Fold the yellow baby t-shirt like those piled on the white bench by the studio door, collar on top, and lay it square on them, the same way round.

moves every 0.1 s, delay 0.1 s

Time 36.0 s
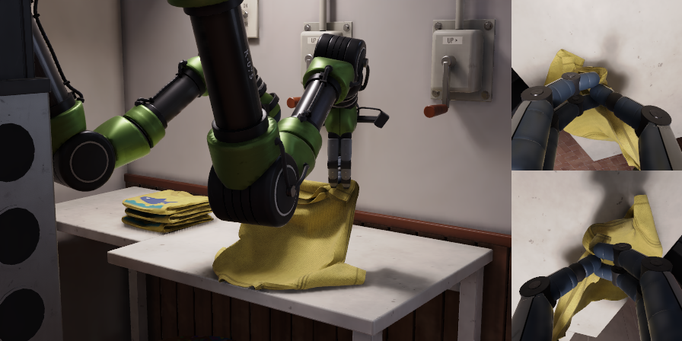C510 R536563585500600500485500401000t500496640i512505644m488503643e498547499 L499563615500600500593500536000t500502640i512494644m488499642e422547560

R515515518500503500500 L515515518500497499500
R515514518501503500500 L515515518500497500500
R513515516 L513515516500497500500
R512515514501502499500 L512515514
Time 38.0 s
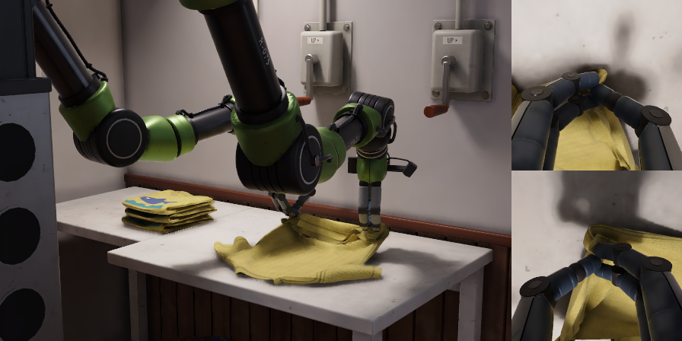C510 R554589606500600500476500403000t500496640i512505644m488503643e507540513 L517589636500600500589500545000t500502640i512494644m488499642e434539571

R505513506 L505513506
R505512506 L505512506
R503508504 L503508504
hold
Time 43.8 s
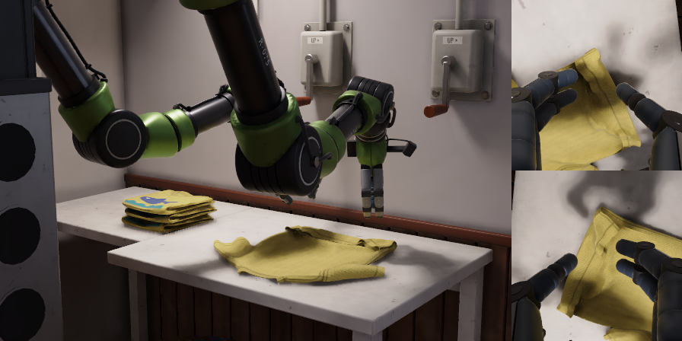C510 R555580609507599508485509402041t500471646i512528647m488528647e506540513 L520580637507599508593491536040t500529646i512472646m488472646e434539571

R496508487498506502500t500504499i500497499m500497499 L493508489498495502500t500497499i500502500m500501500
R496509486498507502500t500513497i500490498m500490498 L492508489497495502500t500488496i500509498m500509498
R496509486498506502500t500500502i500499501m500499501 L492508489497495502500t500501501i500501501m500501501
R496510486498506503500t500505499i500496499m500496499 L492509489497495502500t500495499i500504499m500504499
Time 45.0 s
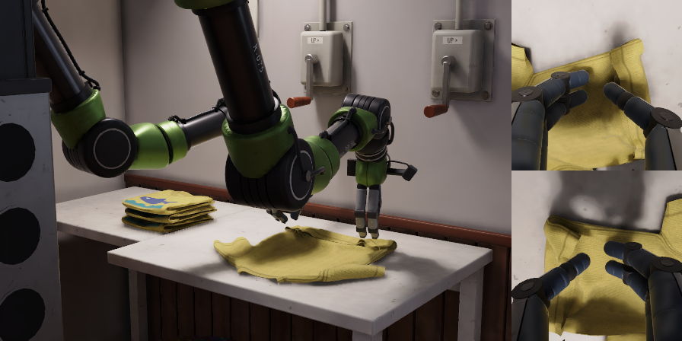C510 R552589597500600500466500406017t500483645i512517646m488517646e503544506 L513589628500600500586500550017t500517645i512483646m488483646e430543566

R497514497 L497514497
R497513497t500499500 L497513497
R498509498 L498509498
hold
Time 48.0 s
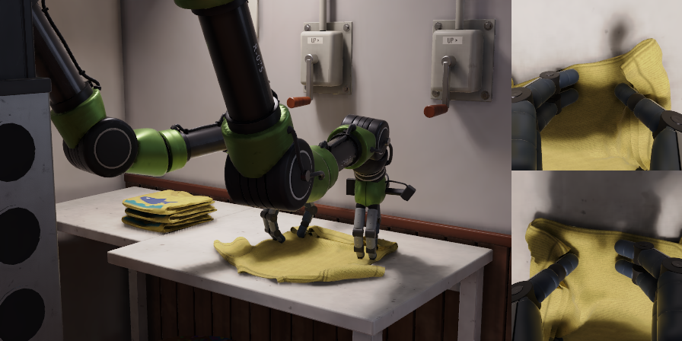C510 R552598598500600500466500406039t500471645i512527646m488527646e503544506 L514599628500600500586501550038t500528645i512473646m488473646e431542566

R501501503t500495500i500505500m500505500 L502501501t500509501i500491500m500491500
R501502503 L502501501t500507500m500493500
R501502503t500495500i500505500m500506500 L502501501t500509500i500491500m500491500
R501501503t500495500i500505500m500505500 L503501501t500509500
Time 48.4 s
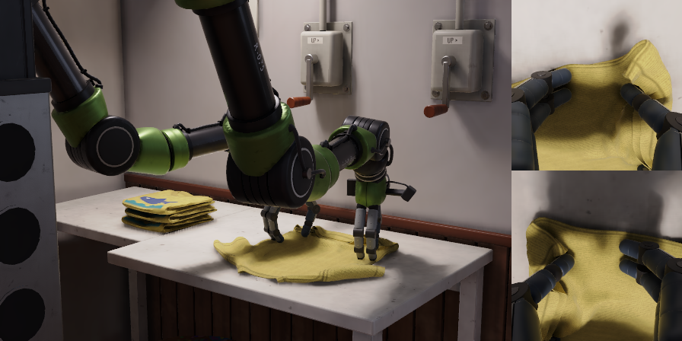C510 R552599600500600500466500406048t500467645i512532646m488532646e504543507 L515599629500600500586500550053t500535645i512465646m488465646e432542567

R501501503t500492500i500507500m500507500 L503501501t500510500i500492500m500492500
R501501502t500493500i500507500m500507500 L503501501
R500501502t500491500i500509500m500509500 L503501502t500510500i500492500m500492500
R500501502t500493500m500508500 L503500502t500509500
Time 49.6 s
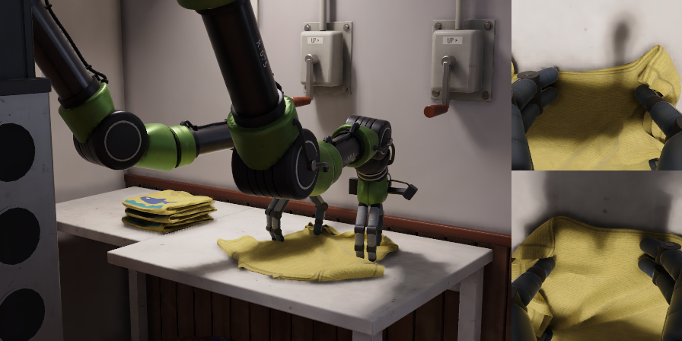C510 R554599603500600500466500406090t500446645i512553646m488553646e505541511 L519599631500600500586500550081t500550645i512453646m488451646e435540569

R500501502i500502500m500502500 L503501501t500505500i500494500m500495500
R500501503t500501500i500499500m500499500 L502501501t500506500m500495500
R501501503t500499500i500501500m500501500 L502500501t500510500i500494500m500492500
R501501503 L503501502t500510500m500492500
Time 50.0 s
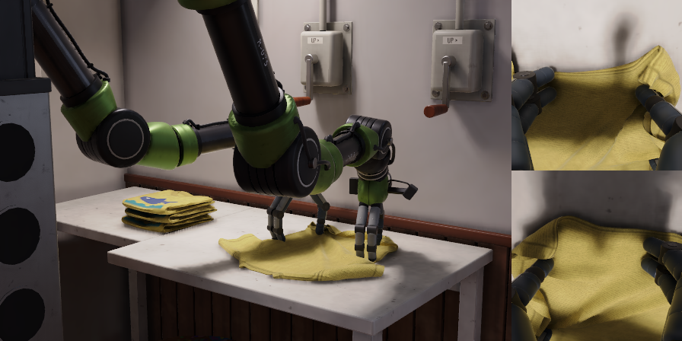C510 R554599604500600500466500406093t500445645i512555646m488555646e506540512 L520599631500600500586500550086t500551646i512448646m488449646e436539570

R501501503t500495500i500503500m500503500 L503501502t500511499i500495500m500491500
R501501503t500495500m500503500 L503500502t500509499m500492500
R501501503t500492500i500505500m500505500 L503501501t500511498i500495500m500490499
R501501503t500493500i500505501m500505501 L503500501t500510499m500491499
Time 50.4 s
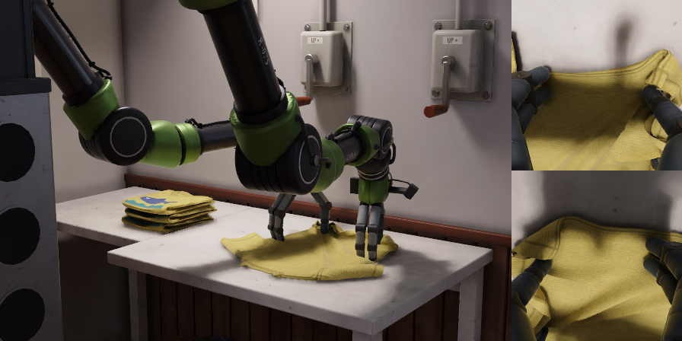C510 R554599605500600500466500406100t500442645i512558646m488558646e506539513 L521599632500600500586501550101t500560645i512443646m488441647e437538570

R501501503t500491500i500507501m500507501 L503500501t500510499i500495500m500490499
R500501502t500493499m500506500 L503500501m500492499
R500501502t500492499i500507499m500507499 L503500501t500507499i500495500m500492499
R500501502i500506499m500506499 L503500501i500496500m500495499
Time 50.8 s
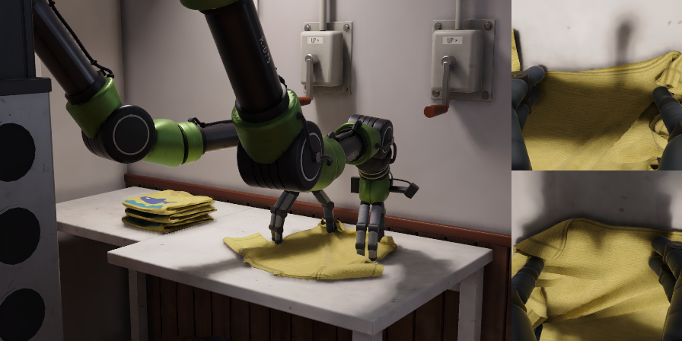C510 R555599607500600500466500406115t500433645i512564647m488564647e507539514 L522599633500600500586501550118t500570645i512438647m488432646e438538571

R501501502t500493499i500508499m500508499 L502500501t500505499i500495500m500494499
R501501502 L502500502i500496500m500497500
R501501502t500495500i500507499m500508499 L502500502t500504500i500495500m500496500
R500500503m500505499 L503500502
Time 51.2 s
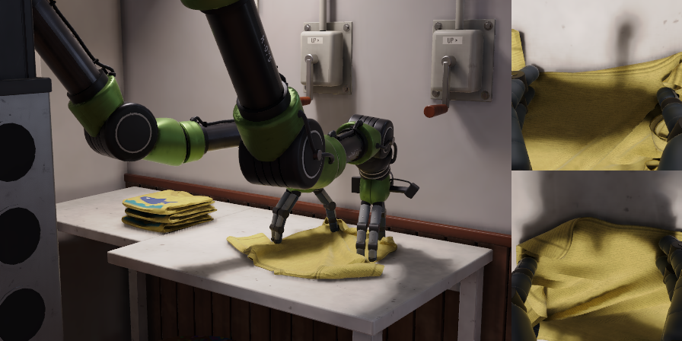C510 R555599608500600500466500406126t500426644i512572646m488572646e508538516 L523599633500600500586500550126t500575644i512432647m488426645e439537572

R500501503t500496500i500506499m500506499 L503501501t500504500i500495500m500497500
R500501503 L503501501i500497500
R501501502t500499500i500501500m500502500 L502501501m500500501
Rm500499501 Lt500500501
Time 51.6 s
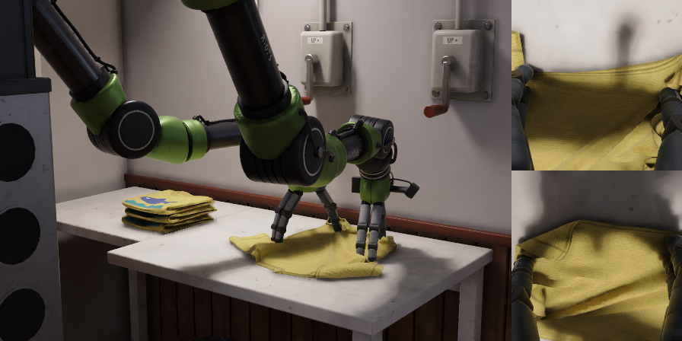C510 R556599609500600500466500406126t500422645i512578645m488579645e508537516 L524599634500600500586500550126t500578644i512427646m488422645e440536573

Rt500501500i500498501m500497501 Lt500499500m500502501
Rt500502500i500497501m500496501 Lt500498500m500503501
Ri500496501m500496501 Lt500498500m500504501
Rt500502501i500496501m500496501 Lt500498500
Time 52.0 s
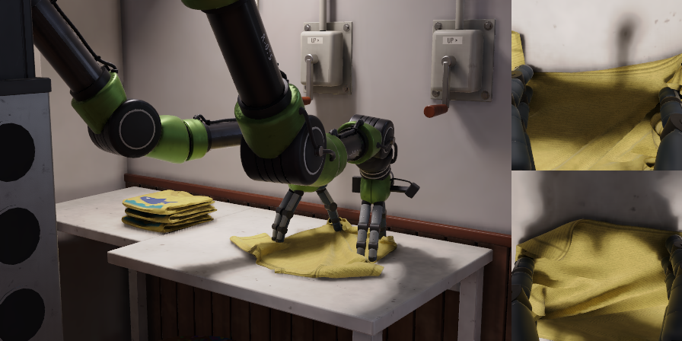C510 R556599609500600500466500406126t500423645i512577646m488577646e508537517 L524599634500600500586500550126t500577645i512427647m488424646e440535573

Rt500503501i500496501m500496501 Lt500497501m500504501
Ri500496501m500496501 L499501499m500504501
Rt500503501m500496501 Lt500497501m500504501
R499501500t500503501i500497501 Lt500497501m500504501
Lt500497501m500504501
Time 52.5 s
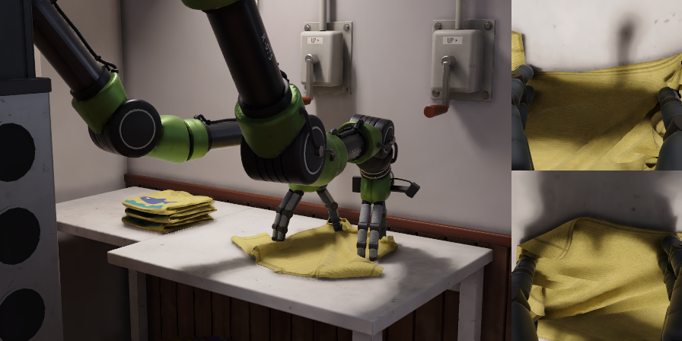C510 R556599609500600500466500406126t500424645i512574646m488573646e508537517 L524599634500600500586500550126t500576645i512427647m488426646e440535573

Rt500503501 Lt500497501
R499501499m500498501
Rt500503501 L498501499t500497501m500503501
R498501498i500498501 L496501497t500497502
R498501497t500502501 L493501496
R497501495 L490501495
R496501495m500499501 L489502494
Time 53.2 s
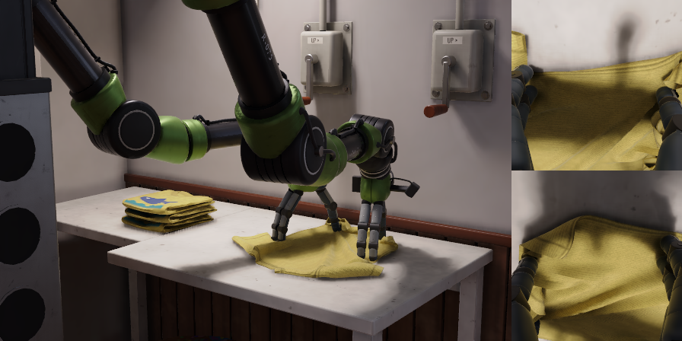C510 R556599609500600500466500406126t500426645i512572647m488572647e508537517 L524599634500600500586500550126t500574646i512427647m488429647e440536572

R496501495 L489502494m500500501
R496501495 L489502494500501500500
R496501495t500501501m500501500 L488502494m500499500
R496501495i500501500 L488502494t500498500
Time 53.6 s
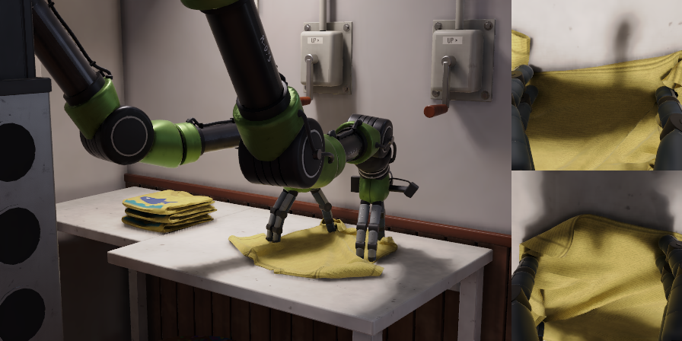C510 R555599608500600500466500406126t500427646i512571647m488572648e507538516 L521599632500600500586500550126t500574646i512427647m488429647e437538571

R496502495 L489502495
R497501495 L489502495m500499500
R497501495m500500499 L489501495
R497501495 L489501494t500499500m500499500
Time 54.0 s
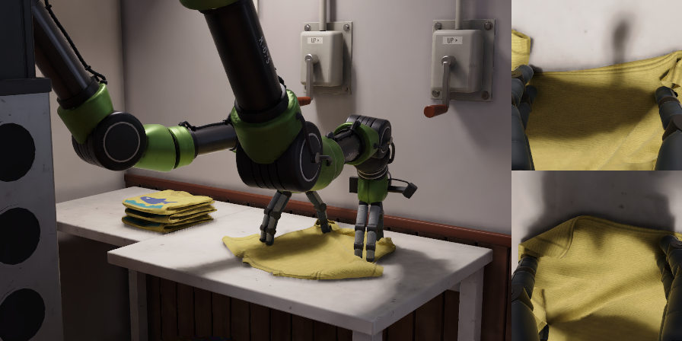C510 R554599607500600500466500406126t500426646i512573647m488573647e507539514 L518599631500600500587500550126t500573646i512427647m488428647e434540569

R496501495 L488502494
R496501495i500501500 L489501495
R496501495m500501500 L489502495t500500501
R497501495t500501500 L489501495
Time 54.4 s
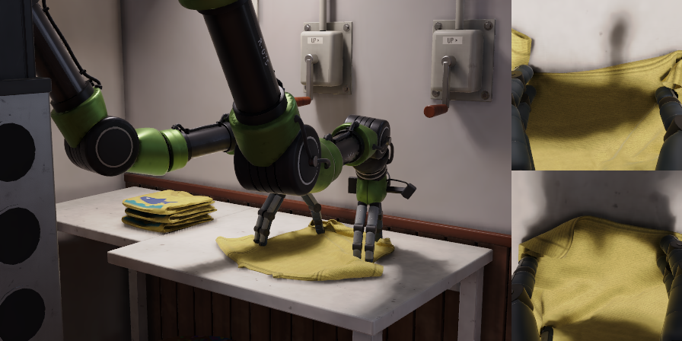C510 R553599606500600500466500406126t500426646i512573647m488573646e506540513 L515599629500600500587500550126t500573645i512427647m488427647e431542567

R497501495 L489501495m500500499
R497501495 L488502495500501501500t500499500
R497501495i500499499 L488502495
R496501495 L489501494
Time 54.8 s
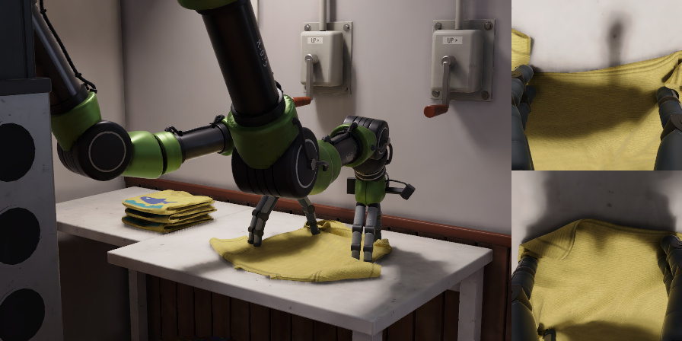C510 R553599604500600500466500406126t500426646i512574647m488574646e505541512 L512599628500600500587500550126t500575646i512427647m488427646e428544565

R496501495 L489501494t500498501
R496501495 L489501494500500500500t500498501
R497501495m500499500 L489501495
R497501495t500502500 L490501495t500497501m500500501
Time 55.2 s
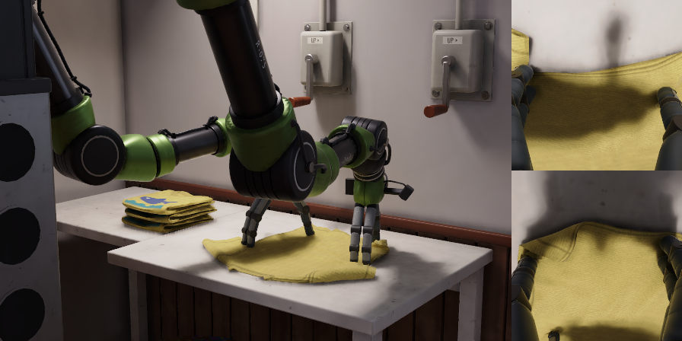C510 R552599603500600500466500406126t500426645i512572646m488573646e504541510 L508599626500600500587500549126t500575645i512427647m488427646e426545563

L492502496
hold
Ri500501500
Ri500501501
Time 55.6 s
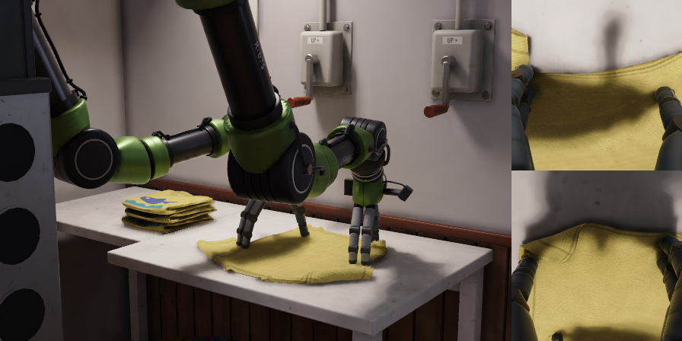C510 R551599602500600500466500406126t500426645i512572646m488572646e504542509 L506599625500600500587500549126t500574645i512427647m488427647e424546562

Rt500501501i500501501m500501500
R500499500i500500501m500500501
R500498499499500500500i500499500
R499496499496499501500t500502500m500499500
R499494499494498502500t500506502i500497501m500496501
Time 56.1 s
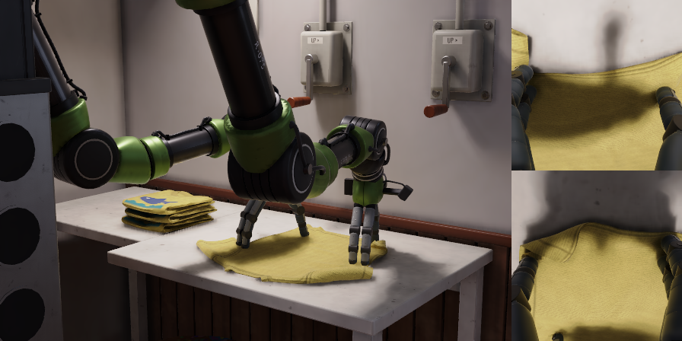C510 R551599602500600500466500406126t500427646i512573647m488573647e504542510 L506599625500600500587500549126t500574645i512427647m488427647e424546562

R499492500493497502500t500516504i500489503m500489503
R500491501492497502500t500527505i500480505m500480505 Lm500500499
R500491501492497502500t500527503i500479504m500479504
R500492500492496502500t500493498i500505498m500506498
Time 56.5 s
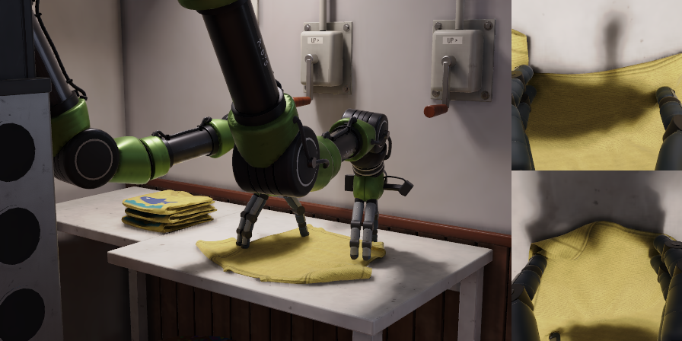C510 R551597602498600493469492405106t500440649i512563650m488563650e506540513 L506599625500600500587500549126t500574645i512427647m488427647e424546562

R499494499494494502500t500481495i500514495m500514495
R499496498495493502500t500480495i500513495m500513495
R499497497495492502500i500507497m500507497 Lm500500501
R499497497495492501500t500499499i500501499m500502499
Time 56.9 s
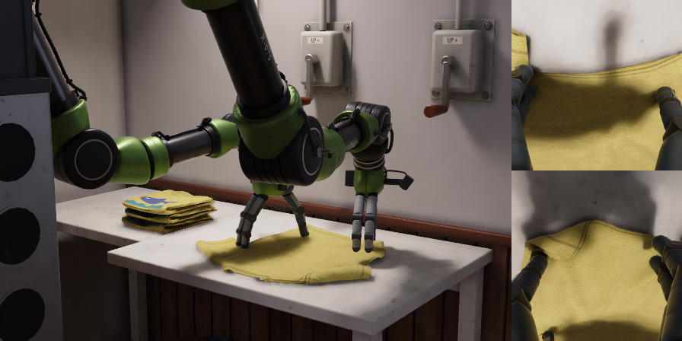C510 R551595602496599484475484405115t500434647i512566647m488566648e508537517 L506599625500600500587500549126t500574645i512427647m488427646e423546561

R499497497495492501500t500511502i500493502m500493502 Lt500498501
R502498497496494501500t500503500i500496500m500496500
R507498497t500511502i500491502m500491502
R511499497t500520501i500484502m500484502
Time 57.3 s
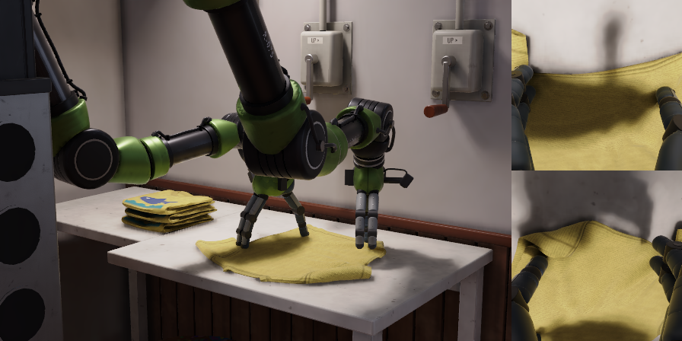C510 R551594601497598479484478404108t500439647i512564648m488564648e509535519 L506599625500600500587500549126t500574645i512427647m488426647e423546561

R513500497t500503500i500498500m500499500
R514500498t500509500i500492500m500493500
R514500498t500489498i500505498m500505498
R514500498i500504498m500503498 Lm500501500
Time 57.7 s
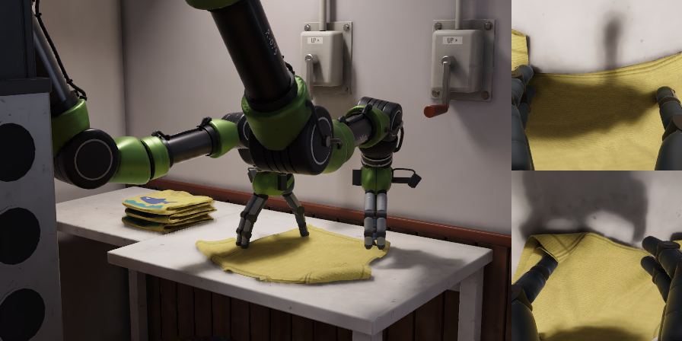C510 R555594600496597478485477404091t500448647i512555648m488556649e511534520 L506599625500600500587500549126t500574645i512427647m488426647e423546561

R513499498t500492498i500504498m500503498
R513500497
R514499497m500501500
R514499498t500503500i500497500m500497500
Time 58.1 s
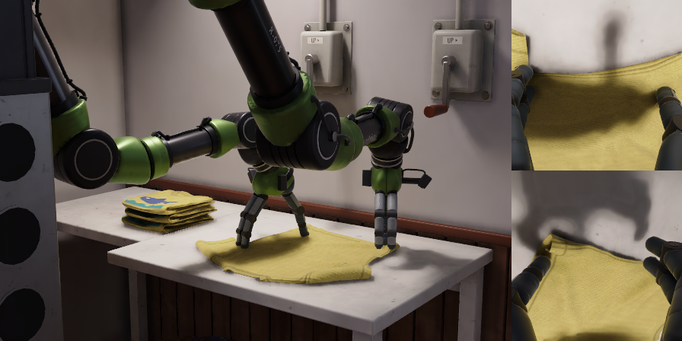C510 R560594600496597478485477404100t500441646i512558646m488558647e514532521 L506599625500600500587500549126t500574645i512427647m488426646e423546561

R515499499t500512501i500490501m500491501 Lm500502501
R516499499t500507501i500494501m500495501
R517499499t500520500i500484501m500486501
R517498499t500497499i500502499m500501499
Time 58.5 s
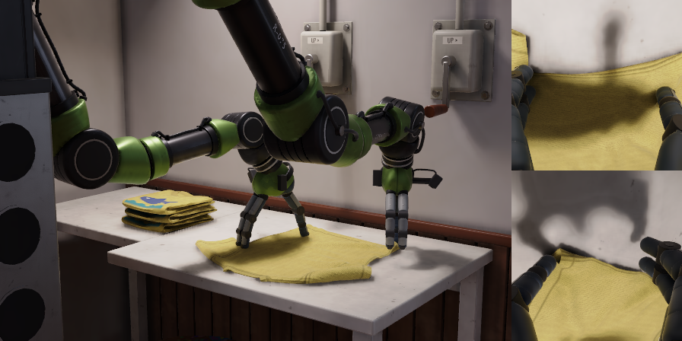C510 R565595599496597478485477404086t500449646i512551647m488552647e517530522 L506599625500600500587500549126t500574645i512427647m488427646e423546561

R516498499t500496499i500502499m500500499
R514496498501499499500m500504499
R510491498503498499500t500499500i500500499m500500499 Lm500502501
R505488497504497499500t500504500i500497500m500498500
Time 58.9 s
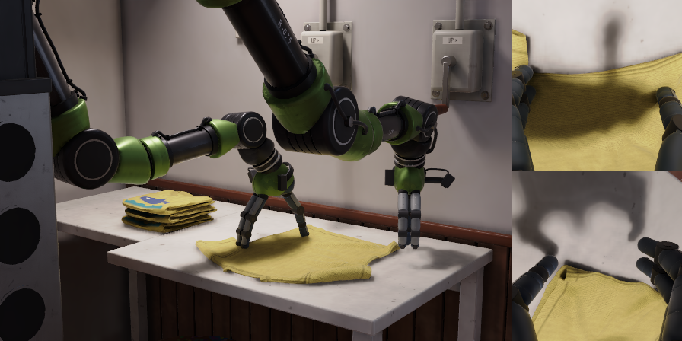C510 R571594599497597478485478404085t500449646i512550646m488551647e520527524 L506599625500600500587500549126t500574645i512427647m488427646e423546561

R505484498505497499500t500511500i500492500m500493500
R504483498506496499500t500505500i500495501m500495500 Li500500501
R504483498506496499500t500515499i500486500m500486500
R504482498506496499500t500498500i500501500m500499500
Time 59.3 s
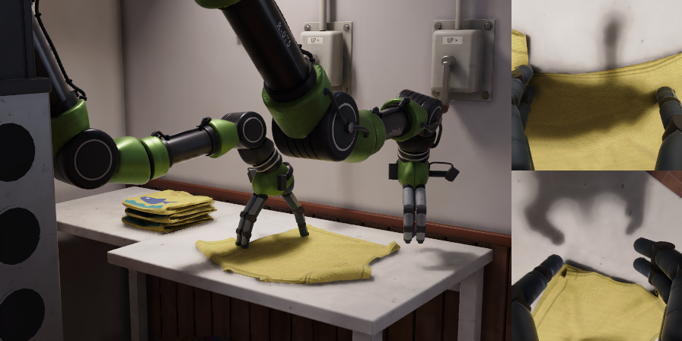C510 R572590598498598482488482402073t500456646i512545646m488546647e520529521 L506599625500600500587500549126t500574645i512427647m488427647e423546561

R504483497505496500500t500496500i500503500m500502500
R504486498504497500500i500506500 Lt500498501
R503491499
Li500500499
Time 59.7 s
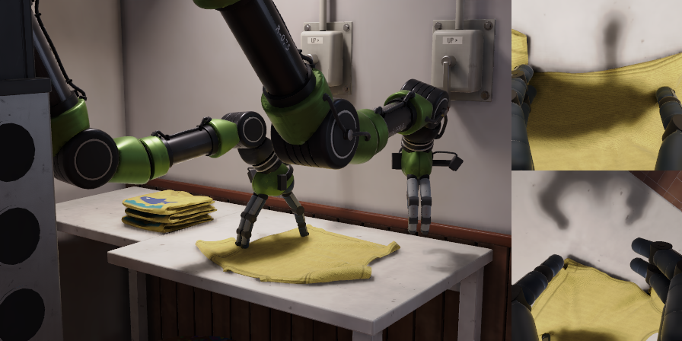C510 R574585598499599488493488401073t500455646i512545647m488544647e520531518 L506599625500600500587500549126t500574646i512427647m488427647e423546562

hold
R499500499 Li500501499
hold
R498499498501500500500t500501500i500499500m500499500 L499500499i500501500
R494497493502499500500t500505500i500496500m500496500 L499495499500501500500t500484505i500512504m500512504
